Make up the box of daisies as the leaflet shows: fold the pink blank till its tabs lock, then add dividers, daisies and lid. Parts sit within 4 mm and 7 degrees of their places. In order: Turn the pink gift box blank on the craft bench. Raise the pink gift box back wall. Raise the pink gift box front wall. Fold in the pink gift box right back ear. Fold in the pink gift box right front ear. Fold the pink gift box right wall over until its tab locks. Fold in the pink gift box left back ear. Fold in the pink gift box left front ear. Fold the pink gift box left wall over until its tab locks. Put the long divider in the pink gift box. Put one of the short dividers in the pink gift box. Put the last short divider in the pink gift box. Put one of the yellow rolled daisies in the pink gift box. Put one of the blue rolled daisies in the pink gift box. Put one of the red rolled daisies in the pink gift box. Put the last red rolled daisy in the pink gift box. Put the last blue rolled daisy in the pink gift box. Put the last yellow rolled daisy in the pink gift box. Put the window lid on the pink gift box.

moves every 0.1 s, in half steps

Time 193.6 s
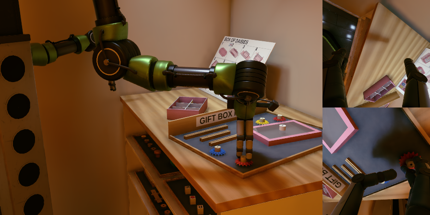C516 R554587477504596529487529405031t500527615i512585641m488565647e469529474 L456574629533593518574463556126t500575646i512426647m488426647e370530543

R494416513
R491400532
R482410574
R472432615
R463458647
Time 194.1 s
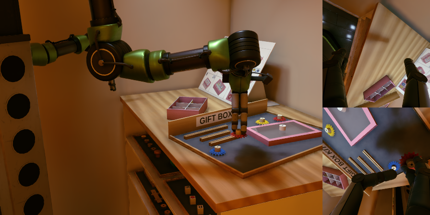C516 R552571489504596528487528405032t500527615i512586641m488566647e465530476 L456574629533593518574463556126t500575646i512426647m488426647e370530543

R459474661501498498500
R458486666
R458492666
R458496666
R458498668
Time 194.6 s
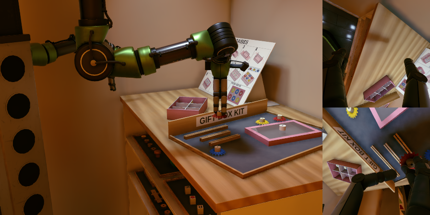C516 R544569521504596528487528405032t500527615i512586641m488566647e454530477 L456574629533593518574463556126t500575646i512426647m488426647e370530543

R458500668
R458500668503498500500
R458500668
R459500670
R459500670
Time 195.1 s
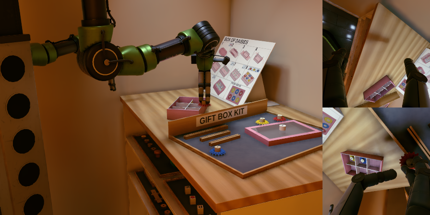C516 R535569558503596528488528405032t500527615i512586641m488566647e459530478 L456574629533593518574463556126t500575646i512426647m488426647e370530543

R459506667
R461524655
R466546636501498498500
R477552593
R487546549
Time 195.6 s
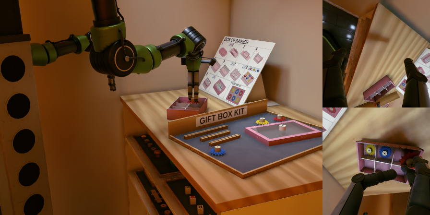C516 R529575581504596528489528405032t500527615i512586641m488566647e465529485 L456574629533593518574463556126t500575646i512426647m488426647e369530542

R495530519
hold
hold
hold
hold
hold
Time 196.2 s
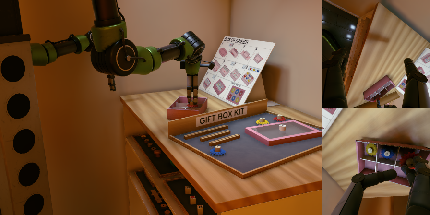C516 R528578582504596529489529405032t500527615i512586641m488566647e466529486 L456574629533593518574463556126t500575646i512426647m488426647e369530542

R500510497502500501500
R501522496
R501538496
R500546497
R498546499
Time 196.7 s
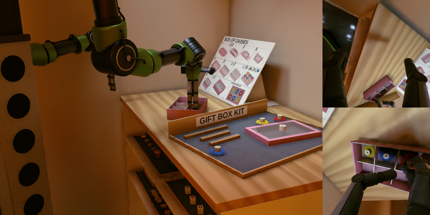C516 R529584582503596529489529405032t500527615i512586641m488566647e466529486 L456574629533593518574463556126t500575646i512426647m488426647e369530542

R498542499
R498532499
R498522499
hold
hold
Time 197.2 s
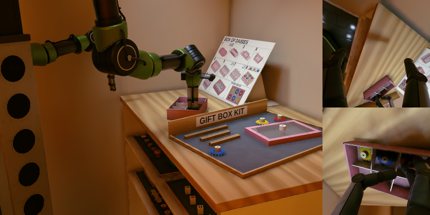C516 R529590582503596529489529405032t500527615i512586641m488566647e467529486 L456574629533593518574463556126t500575646i512426647m488426647e369530542

hold
hold
Ri500506496m500499499
hold
Ri500507496
Ri500506496
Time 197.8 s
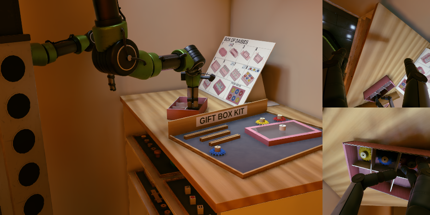C516 R529590582503596529489529405035t500527615i512593637m488565646e467529486 L456574629533593518574463556126t500575646i512426647m488426647e369530542

hold
Ri500501499
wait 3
R498492499
R498482499
R498454499
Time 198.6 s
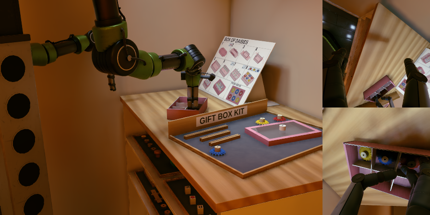C516 R529589582503596529489529405036t500527615i512595635m488565646e466529486 L456574629533593518574463556126t500575646i512426647m488426647e369530542

R505428497500504500500
R537412487501514498500
R576414475503528500500
R619436464504538498500
R647460456504544498500
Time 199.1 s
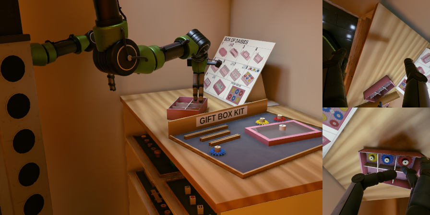C516 R538575580507595530478531407036t500527615i512595635m488565646e468529487 L456574629533593518574463556126t500575646i512426647m488426647e369530542

R663480452504546498500
R670488450504546498500
R673492447503546497500
R673492447504546495500
R673494447504546495500
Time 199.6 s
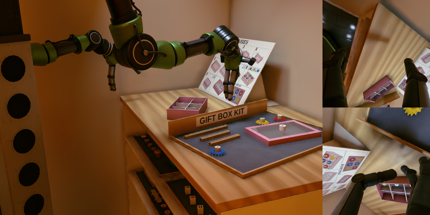C516 R571572571516594529451533419036t500527615i512595635m488565646e481526493 L456574629533593518574463556126t500575646i512426647m488426647e369530542

R673494449504546495500
R673494449504546495500
R673498449502548494500
R666512449501548496500
R651526454501546496500
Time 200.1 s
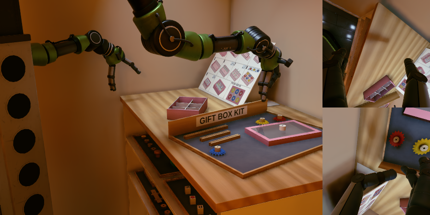C516 R606572561527593524429536439036t500527615i512595635m488565646e502517499 L456574629533593518574463556126t500575646i512426647m488426647e369530542

R605536468501534496500
R558538481501522496500
R519528493
hold
hold
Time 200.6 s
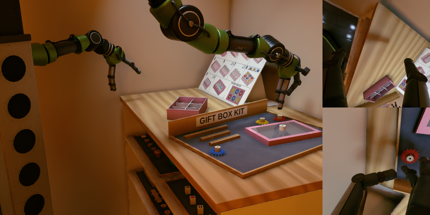C516 R620579557531593521421538451036t500527615i512595635m488565646e513508502 L456574629533593518574463556126t500575646i512426647m488426647e369530542

hold
hold
hold
hold
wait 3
R496512502498500499500
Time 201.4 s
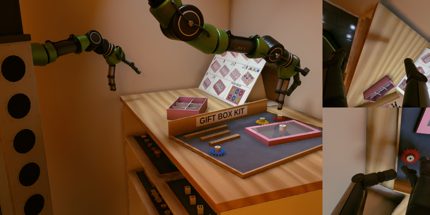C516 R620579557532593520421538451036t500527615i512595635m488565646e513508503 L456574629533593518574463556126t500575646i512426647m488426647e369530542

R496526502
R496536502
R496538502
R497530500
R497522497
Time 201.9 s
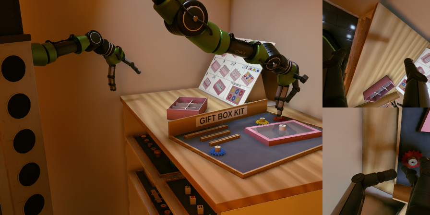C516 R620586558532593520421538451036t500527615i512595635m488565646e517505505 L456574629533593518574463556126t500575646i512426647m488426647e369530542

hold
hold
hold
hold
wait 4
R494496500
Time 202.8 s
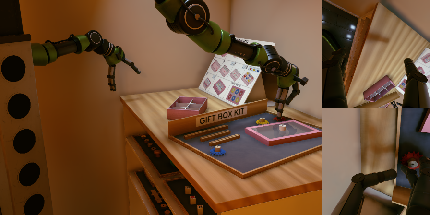C516 R620587557532593520421538451036t500527615i512595635m488565646e517504505 L456574629533593518574463556126t500575646i512426647m488426647e369530542

hold
hold
hold
hold
Ri500494504
hold
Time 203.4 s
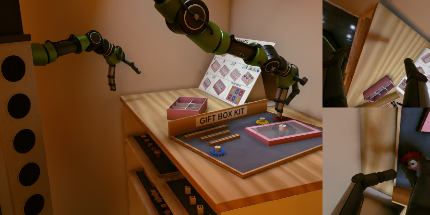C516 R620587558532593520421538451034t500527615i512592637m488565646e517504505 L456574629533593518574463556126t500575646i512426647m488426647e369530542

Ri500494504m500500501
Ri500493504
Rm500501500
Rm500502500
Ri500495503
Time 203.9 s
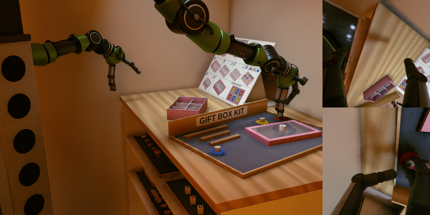C516 R620587558532593520421538451031t500527615i512586641m488565647e517504505 L456574629533593518574463556126t500575646i512426647m488426647e369530542

Rm500503499
Ri500495503m500504499
Ri500494503m500506498
R497496500
Rm500507498
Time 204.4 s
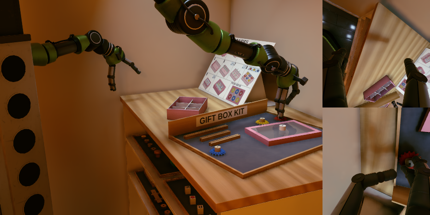C516 R620587558532593520421538451031t500527615i512584642m488565647e517504505 L456574629533593518574463556126t500575646i512426647m488426647e369530542

hold
hold
R496470499
R494442500500498500500
R482412506500494500500
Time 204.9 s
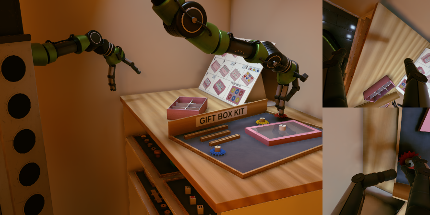C516 R620582558532593520422538450031t500527615i512585642m488565647e515506504 L456574629533593518574463556126t500575646i512426647m488426647e369530542

R465398517500488500500
R428414539500482500500
R393438562500476500500
R368466577499472502500
R356482585500470500500
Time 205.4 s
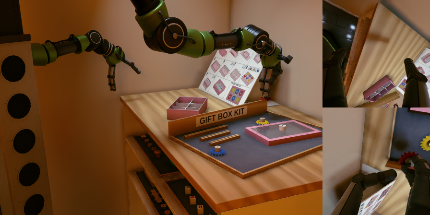C516 R603569568529593524429537440031t500527615i512585642m488565647e501516501 L456574629533593518574463556126t500575646i512426647m488426647e369530542

R350490588500470500500
R350494588500470500500
R350496588500470500500
R352498590502468501500
R352500590502468501500
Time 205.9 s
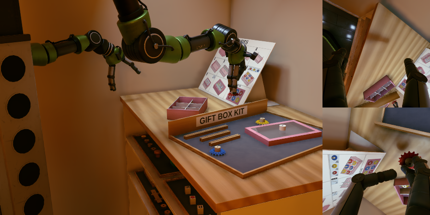C516 R574568585524593529443538427031t500527615i512585642m488565647e486523500 L456574629533593518574463556126t500575646i512426647m488426647e369530542

R352498590502468501500
R352498590500470500500
R350498588500470500500
R350498588502470501500
R351502587502470501500
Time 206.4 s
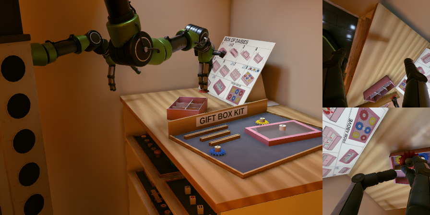C516 R544568603517593533459537417031t500527615i512585642m488565647e476525500 L456574629533593518574463556126t500575646i512426647m488426647e369530542

R364518581502468501500
R380534571500470500500
R416542550500478503500
R453540525502486501500
R482526509
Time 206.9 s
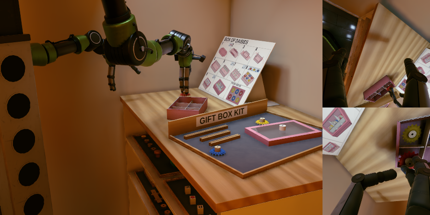C516 R526575614512593536473537411031t500527615i512585642m488565647e473525503 L456574629533593517574463556126t500575646i512426647m488426647e369530542

hold
R498504499
R498500499
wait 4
R500500497
hold
hold
hold
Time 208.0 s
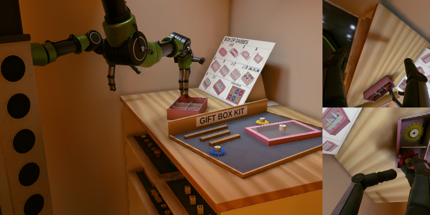C516 R525576614511593536474538411031t500527615i512585642m488565647e472525503 L456574629533593518574463556126t500575646i512426647m488426647e369530542

R500510494499500502500
R499524492
R499538492
R500546494
R498546496
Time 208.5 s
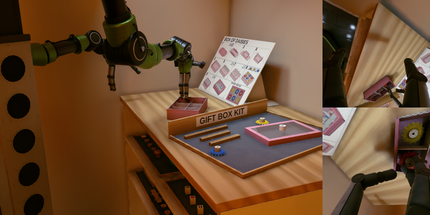C516 R525581613510593535473537411031t500527615i512585642m488565647e473525503 L456574629533593518574463556126t500575646i512426647m488426647e369530542

R500542497
R500532497
R498522499
hold
hold
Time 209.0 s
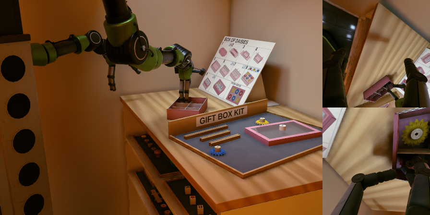C516 R525588613510593535473537411031t500527615i512585642m488565647e473525504 L456574629533593518574463556126t500575646i512426647m488426647e369530542

R498500499
hold
hold
Ri500507496m500499500
hold
Ri500507496
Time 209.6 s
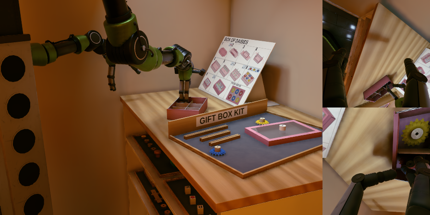C516 R525588613511593536473537411033t500527615i512589639m488565647e473525504 L456574629533593518574463556126t500575646i512426647m488426647e369530542

Ri500506496
hold
Ri500502498
hold
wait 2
R500492497
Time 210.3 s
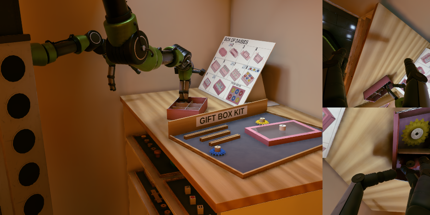C516 R525588613511593536473537411035t500527615i512594635m488565647e473525504 L456574629533593518574463556126t500575646i512426647m488426647e369530542

R500480497
R500454497
R498430493
R501416464500498500500
R506418427497496500500
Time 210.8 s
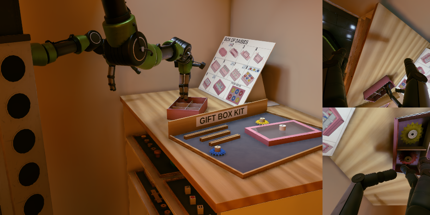C516 R525579612511593536474537411035t500527615i512594635m488565647e472526501 L456574629533593517574463556126t500575646i512426647m488426647e369530542

R514440384
R517464352496494502500
R518484335496494502500
R518492327496494502500
R518498327497494500500
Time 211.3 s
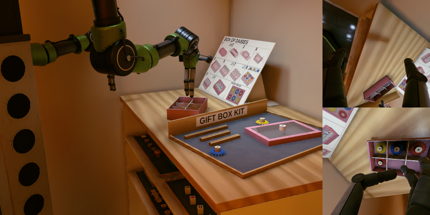C516 R529572585509594534476535409035t500527615i512594635m488565647e464529484 L456574629533593517574463556126t500575646i512426647m488426647e369530542

R517500324497494500500
R516500325497494500500
R517500324496494502500
R519500325494494500500
R519502325494494500500
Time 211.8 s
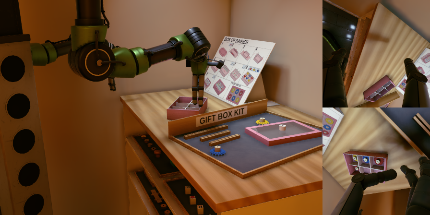C516 R533572551507594532480533408035t500527615i512594635m488565647e451529473 L456574629533593517574463556126t500575646i512426647m488426647e370530543

R519502325494494500500
R517502324496494502500
R517504324496494502500
R518506327494494500500
R517522334494492500500
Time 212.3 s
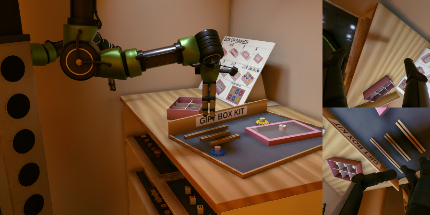C516 R537572517505595531483531406035t500527615i512594635m488565647e446529477 L456574629533593517574463556126t500575646i512426647m488426647e370530543

R515538351
R512546392
R505542439
R502528473497498500500
R499516492
